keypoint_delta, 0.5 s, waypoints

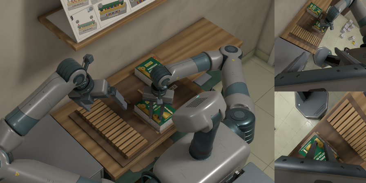R 147 1428 1145, 0 100 0, -98 0 17, 32. L -61 1094 913, 37 89 26, 93 -33 -18, 128. Base. Camera 1512, 3 74 67, 100 -5 0

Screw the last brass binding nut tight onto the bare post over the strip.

R500500500474499556527500445 L500500500 B500500500
